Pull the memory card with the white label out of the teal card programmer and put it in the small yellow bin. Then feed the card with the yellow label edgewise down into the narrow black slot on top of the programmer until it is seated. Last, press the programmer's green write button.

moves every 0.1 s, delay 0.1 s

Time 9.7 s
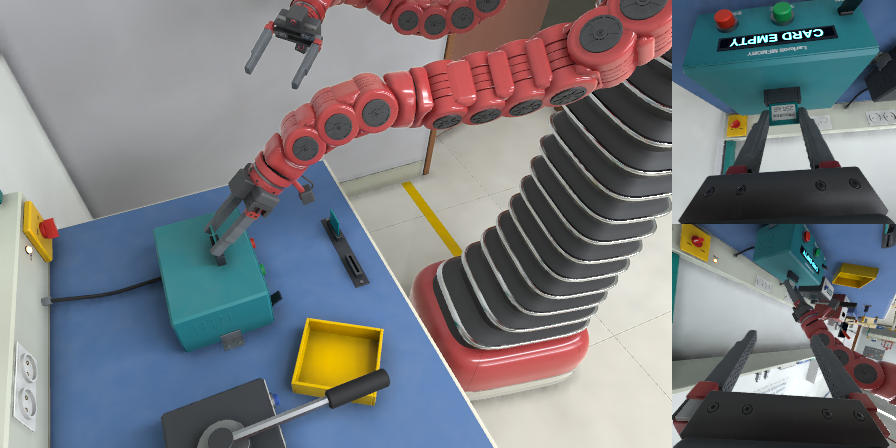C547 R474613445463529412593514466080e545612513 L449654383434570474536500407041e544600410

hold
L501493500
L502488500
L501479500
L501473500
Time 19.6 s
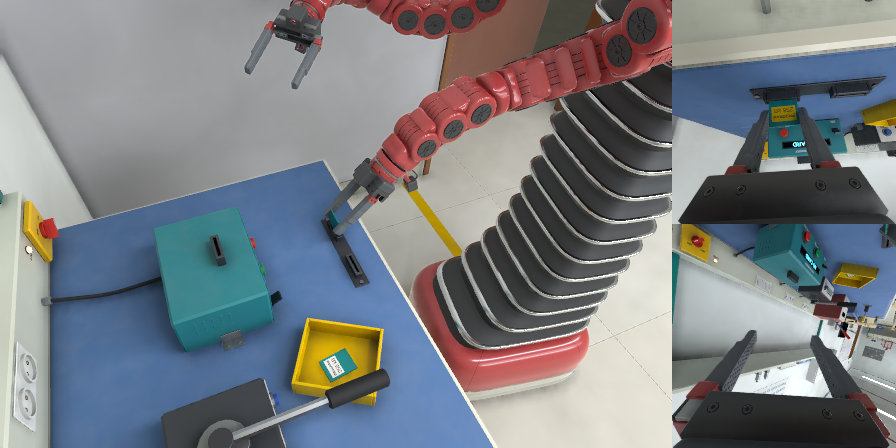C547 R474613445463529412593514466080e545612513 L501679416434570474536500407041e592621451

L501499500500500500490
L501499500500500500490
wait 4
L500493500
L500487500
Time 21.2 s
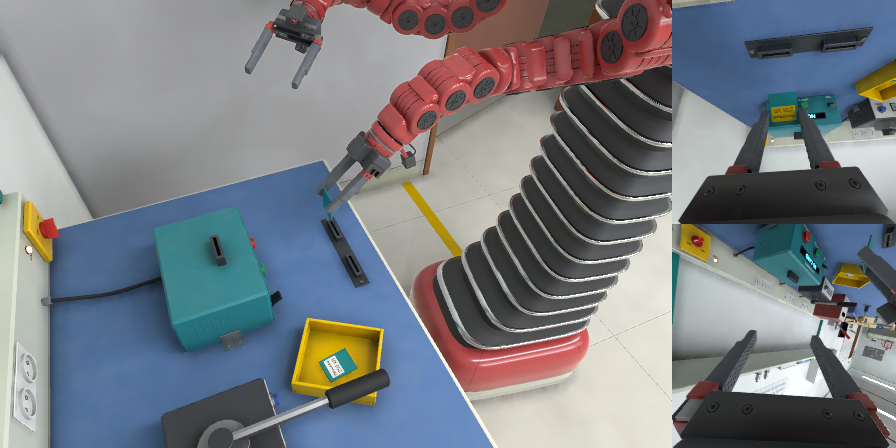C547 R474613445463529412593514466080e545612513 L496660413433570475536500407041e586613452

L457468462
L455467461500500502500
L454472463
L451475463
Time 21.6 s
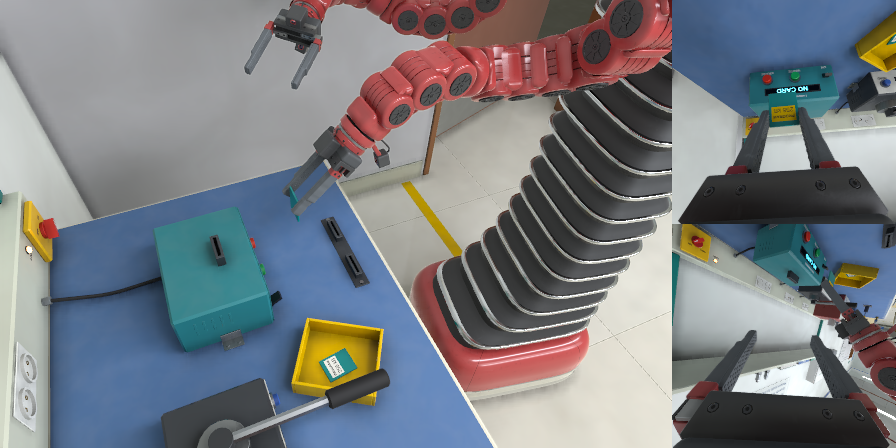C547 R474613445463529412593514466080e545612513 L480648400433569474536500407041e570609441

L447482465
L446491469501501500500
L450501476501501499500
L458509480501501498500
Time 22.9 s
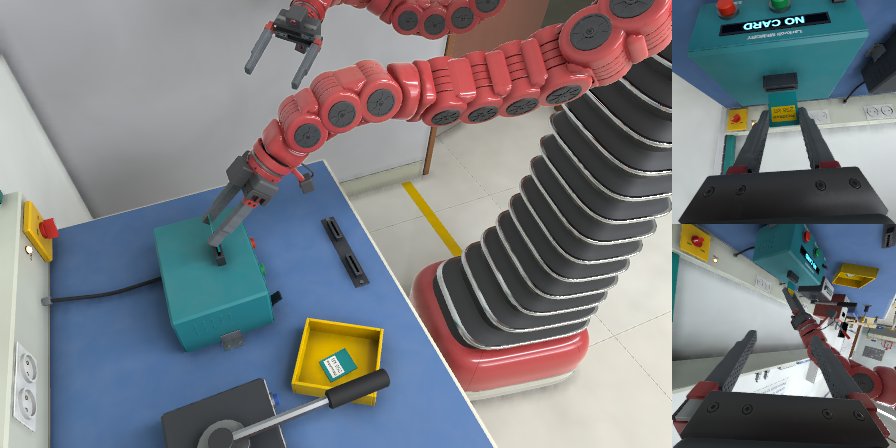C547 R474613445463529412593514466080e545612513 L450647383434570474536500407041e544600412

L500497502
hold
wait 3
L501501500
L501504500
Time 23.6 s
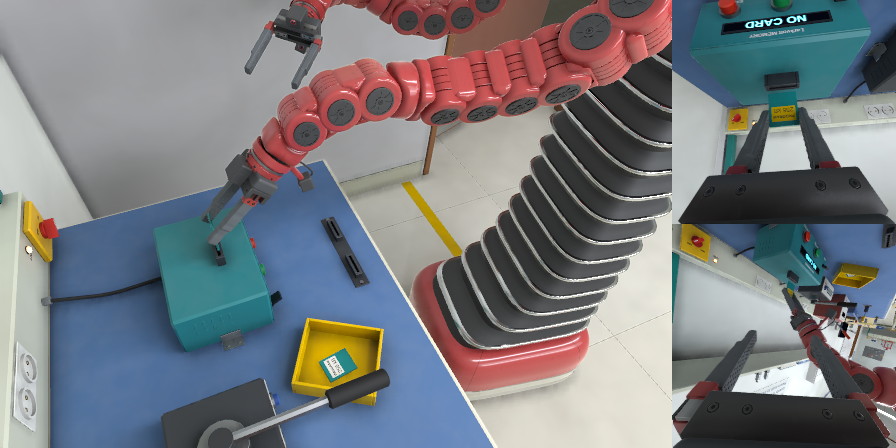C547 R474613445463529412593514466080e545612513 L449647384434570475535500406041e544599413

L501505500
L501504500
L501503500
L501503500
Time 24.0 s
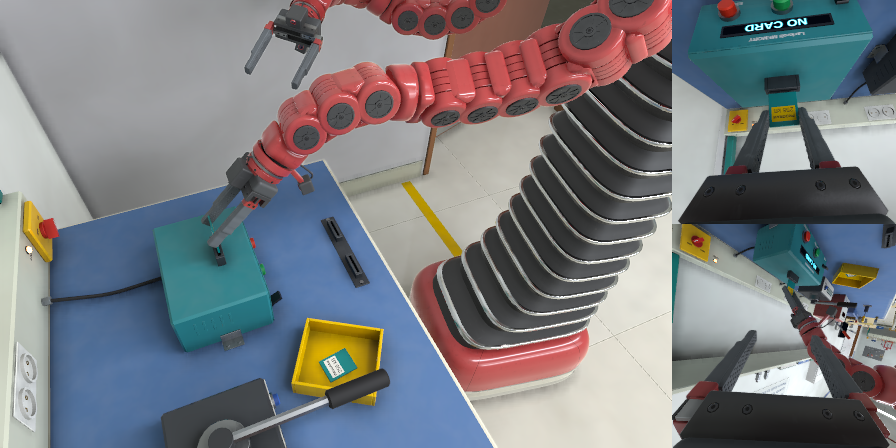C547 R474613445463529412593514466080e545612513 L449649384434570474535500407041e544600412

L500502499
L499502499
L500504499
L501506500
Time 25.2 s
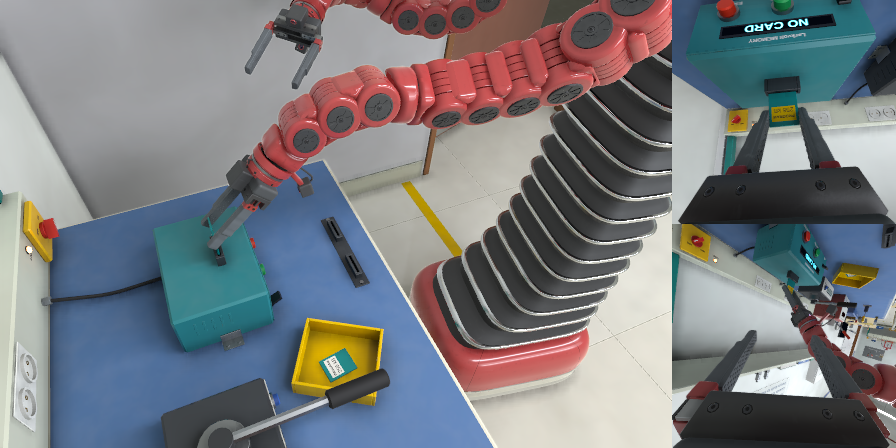C547 R474613445463529412593514466080e544612513 L449649384433570475535500406041e544600412

L502492501
hold
hold
hold
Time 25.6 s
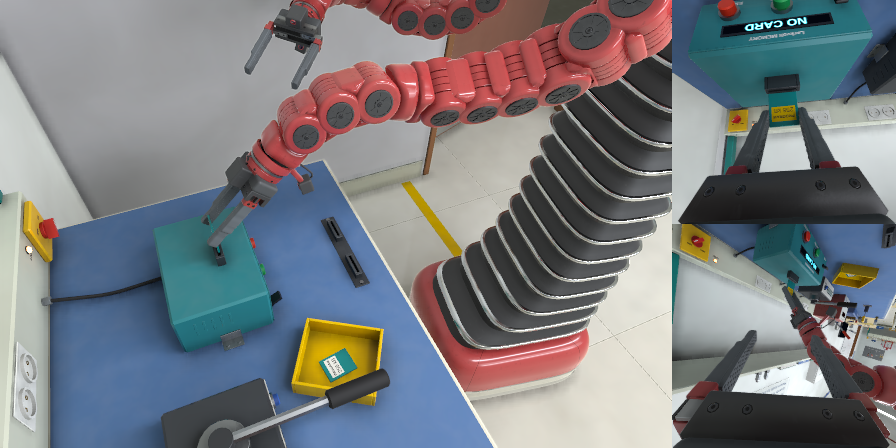C547 R474613445463529412593514466080e545612513 L449648384434570475535500406041e544600412

hold
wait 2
L502498499
hold
hold
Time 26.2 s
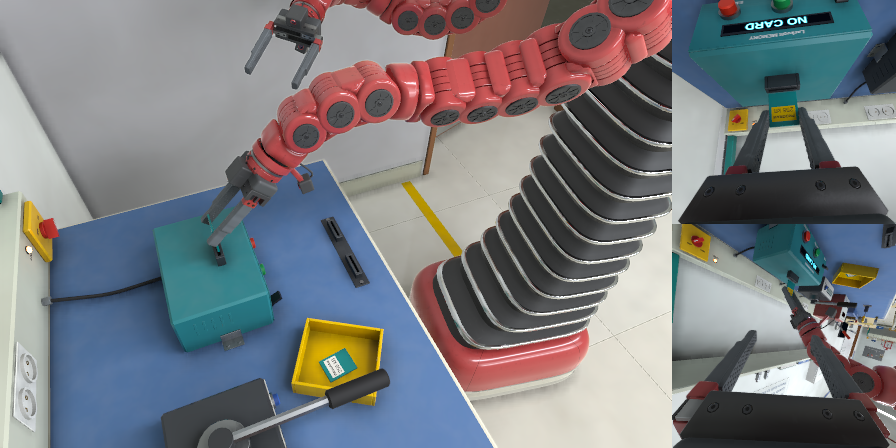C547 R474613445463529412593514466080e545612513 L449648384434570475535500406041e544600412

hold
L501500500
L502501500
L502502500
L502503500
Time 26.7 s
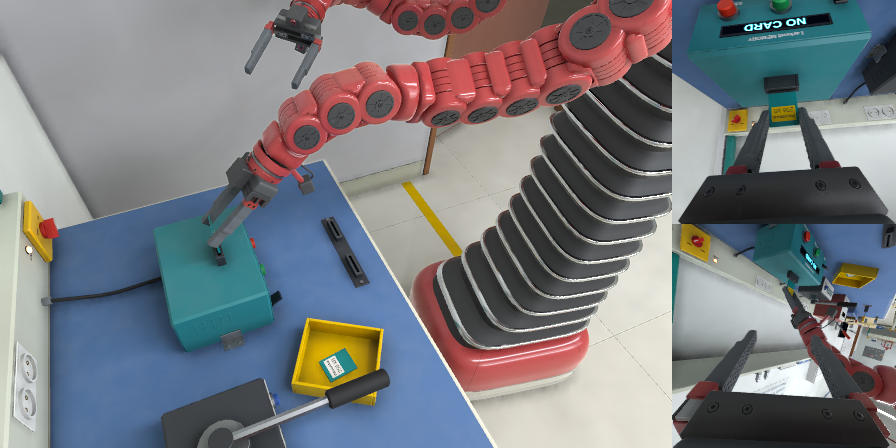C547 R474613445463529412593514466080e545612513 L449648383434570474535500407041e544600412

L501503500
L500502500
L499501499
L499502499
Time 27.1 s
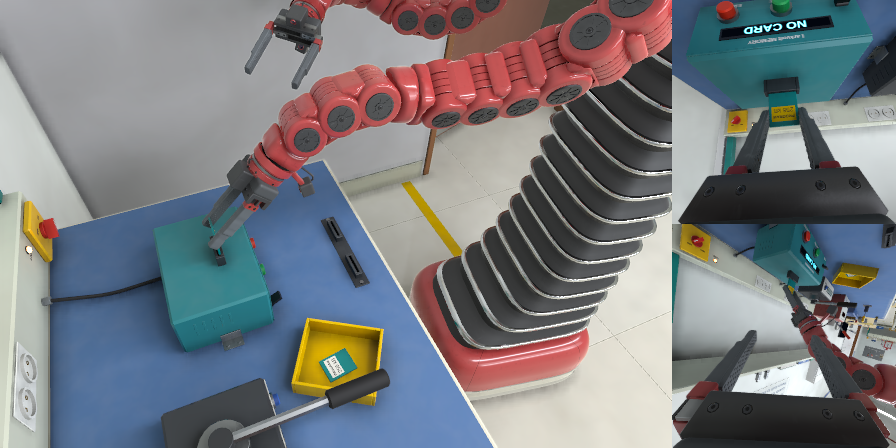C547 R474613445463529412593514466080e545612513 L449649383434570474536500407041e544601412

L500504499
L502505500
L502505500
hold
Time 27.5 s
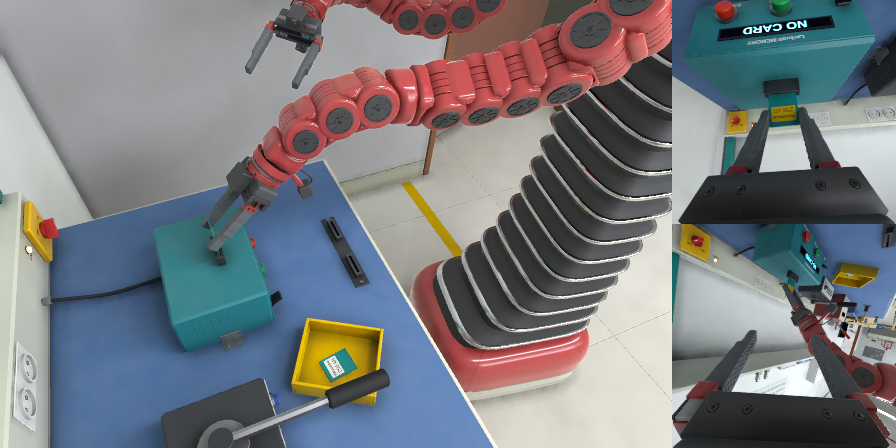C547 R474613445463529412593514466080e545612513 L449651383433570474535500407041e544601411

hold
hold
L502502500
L501504500
L501508500
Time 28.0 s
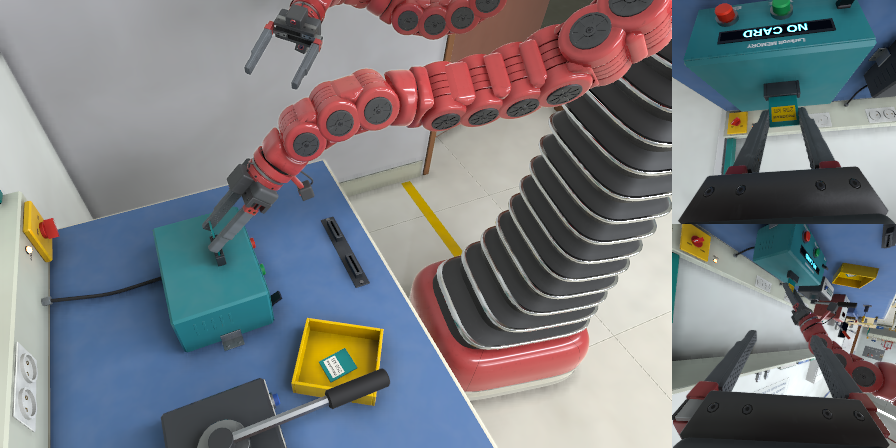C547 R474613445463529412593514466080e545612513 L449651383434570475535500406041e544601411

L501509500
L501508500
L501506500
L501504500
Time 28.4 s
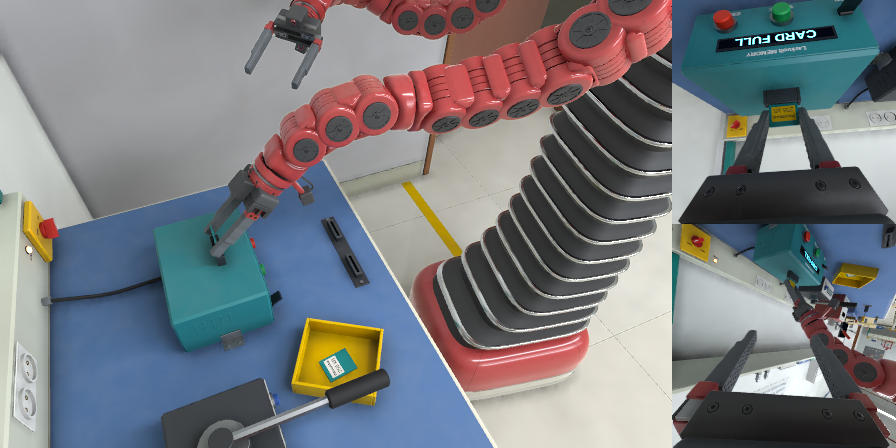C547 R474613445463529412593514466080e545612513 L449654383434570474535499407041e544602411

hold
hold
L501501500
L501498500
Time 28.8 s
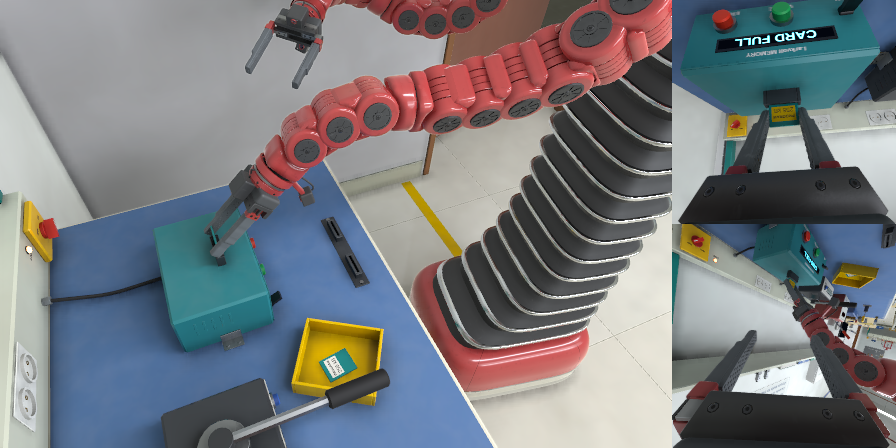C547 R474613445463529412593514466080e545612513 L449654383433570474535499406041e544602411

hold
hold
hold
L501499500
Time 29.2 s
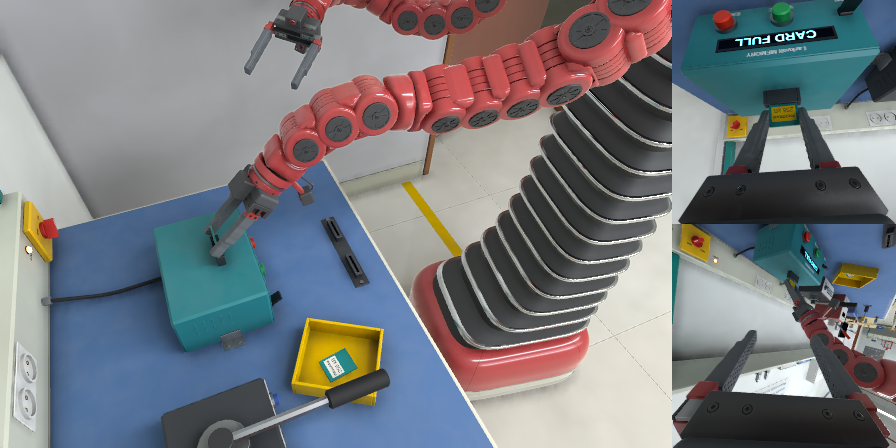C547 R474613445463529412593514466080e545612513 L449654383434570474535499407041e544602411

L501501500
hold
L501502500500500500517
hold
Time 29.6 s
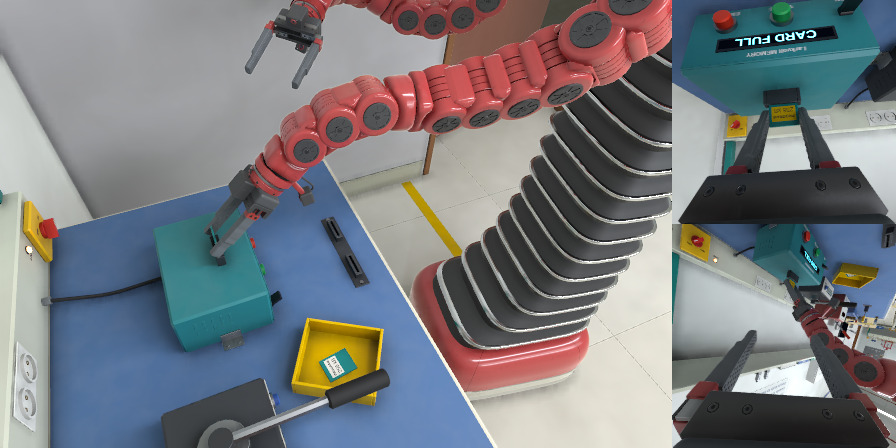C547 R474613445463529412593514466080e545612513 L449654383433570474535499406041e544602411

hold
hold
L502497501
L505494502
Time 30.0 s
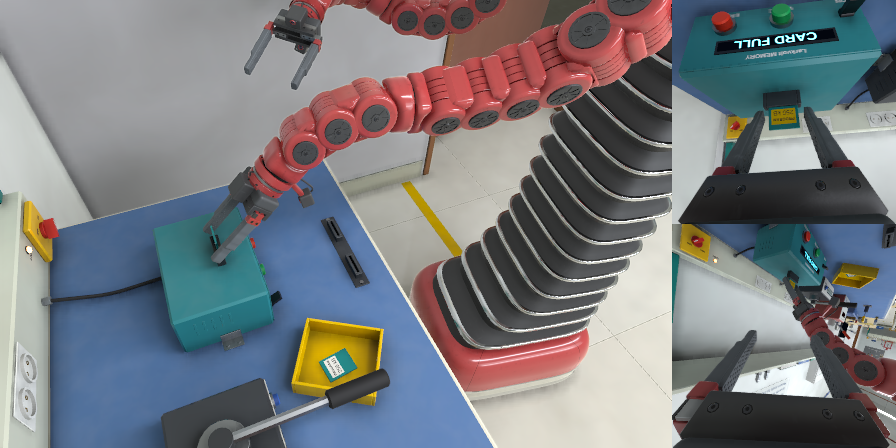C547 R474613445463529412593514466080e545612513 L449655383434570474535499406058e544602411

L510490504
L519486508
L531485512e522507529
L545492514
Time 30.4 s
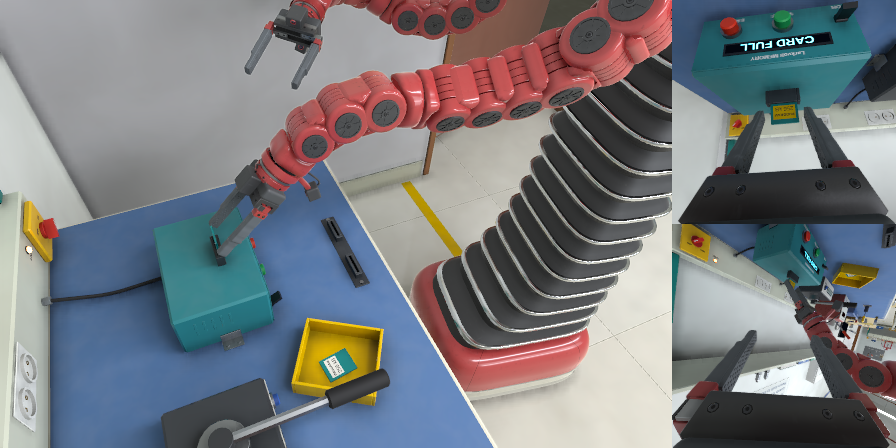C547 R474613445463529412593514466080e545612513 L453652385433570475535500406058e546603414

L553502516500499500460
L555521515500499500460
L547535512500499500460
L530549507500500500460
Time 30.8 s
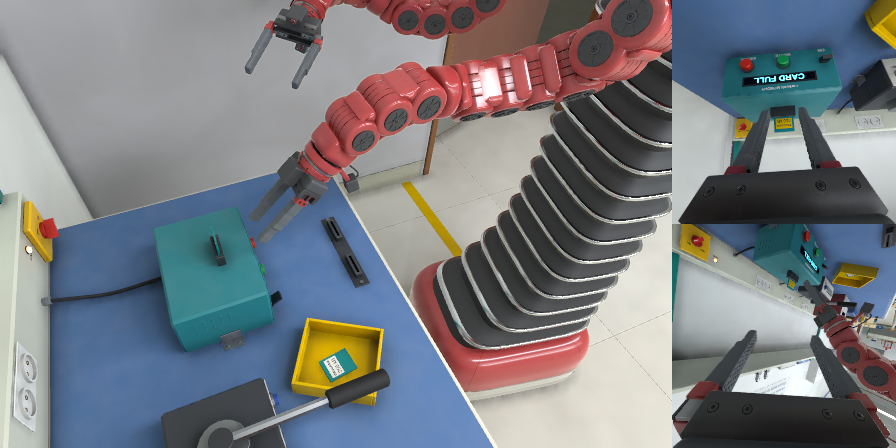C547 R474613445463529412593514466080e545612513 L468653389433570475535500406042e560609427

L513558504500500499472
L501556499
L497549497
L494533497
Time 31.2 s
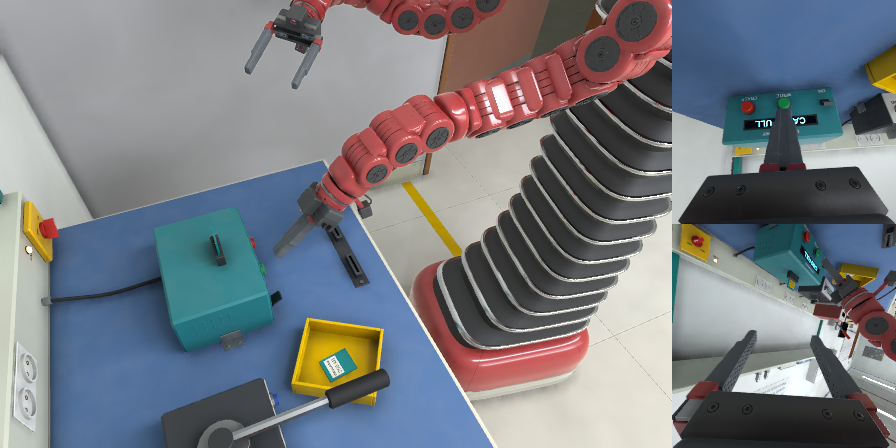C547 R474613445463529412593514466080e545612513 L475673391434571475536500407000e567618427

L493519497
L495507497
hold
hold
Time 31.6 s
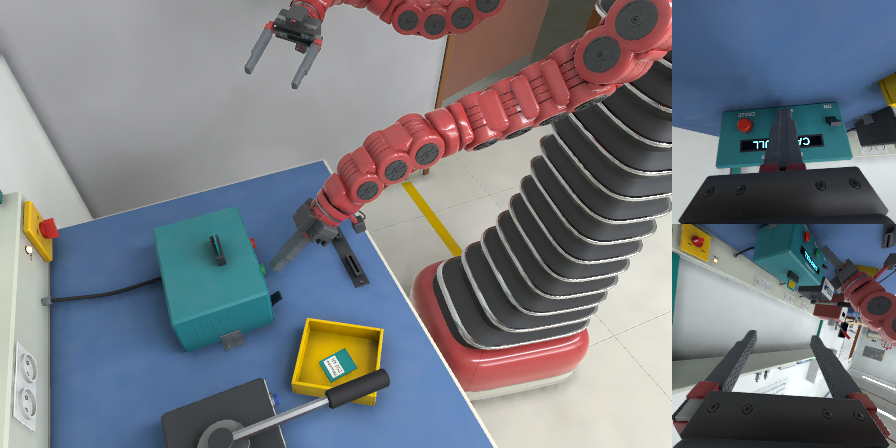C547 R474613445463529412593514466080e545612513 L473681390434571475536500407000e565621423

hold
hold
L498499499
L496499498
L493499497
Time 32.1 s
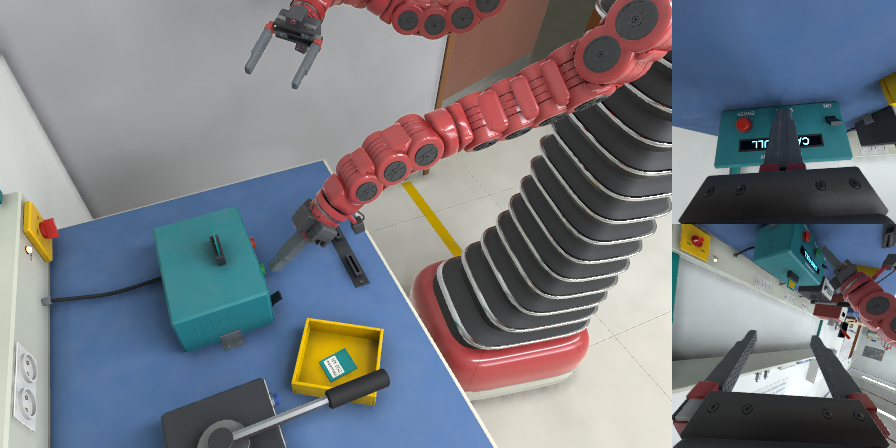C547 R474613445463529412593514466080e545612513 L472681389434571475536500407000e564621422

L493499496
L493499497
L495499497
L495499497
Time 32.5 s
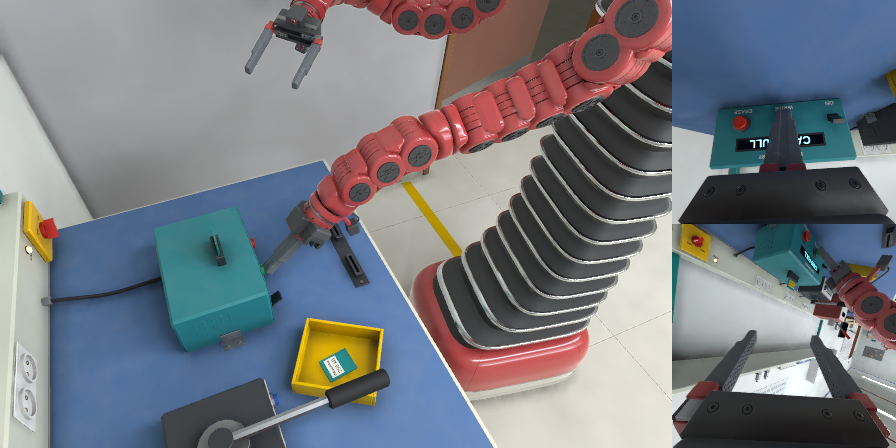C547 R474613445463529412593514466080e545612513 L470681389434571475536500407000e562620420

hold
L497499498
hold
hold
L501499500
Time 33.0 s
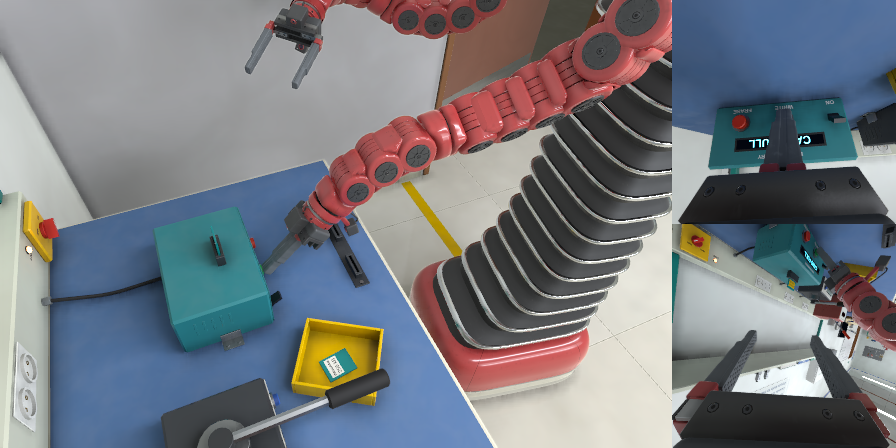C547 R474613445463529412593514466080e545612513 L469681388434571475536500407000e561619419

L507498502
L516495506
L524488510
L531476513500500499500
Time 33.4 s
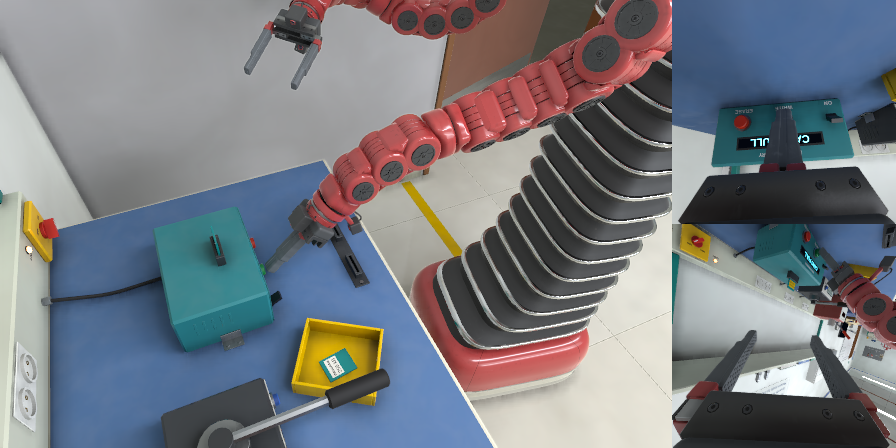C547 R474613445463529412593514466080e544612513 L471680389434571475536500407000e563620421

L530461512500500499540e518487535
L528458510501500498540
L523463507501499498540
L516472505500499498540
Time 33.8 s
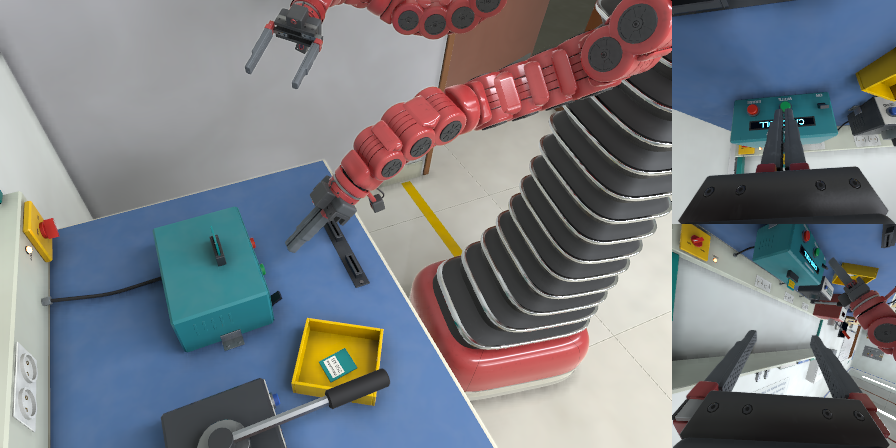C547 R474613445463529412593514466080e545612513 L481670393435572476535500406002e571617432

L510482503500499499540
L506491502500500499540
L504495501500500500535
L502497500
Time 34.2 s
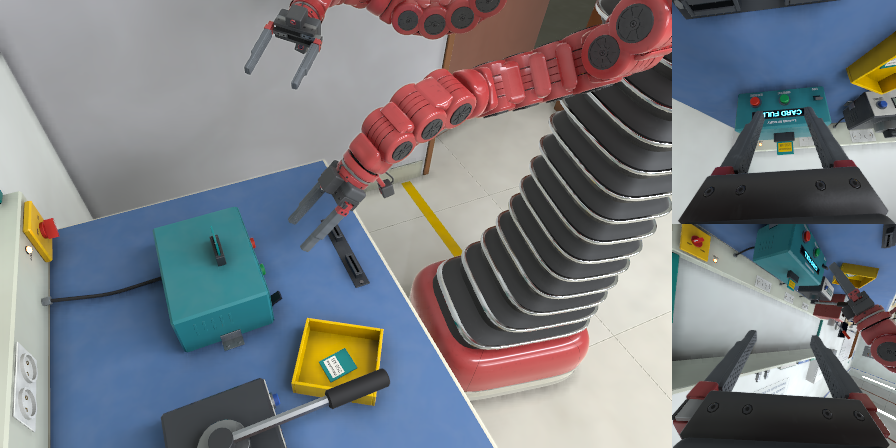C547 R474613445463529412593514466080e545612513 L485662395436573476536500407067e573614437

hold
hold
hold
hold
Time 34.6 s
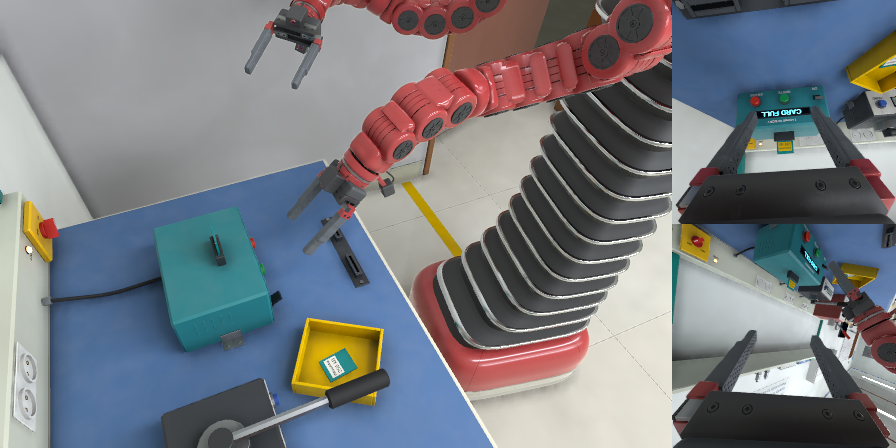C547 R474613445463529412593514466080e545612513 L485662395436573476535500407080e573614437

hold
hold
hold
hold
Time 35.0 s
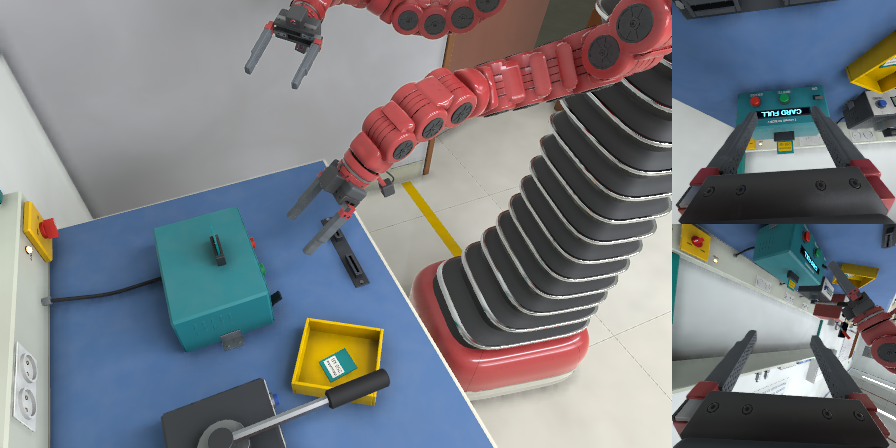C547 R474613445463529412593514466080e545612513 L485662395436573476536500407080e573614437

done
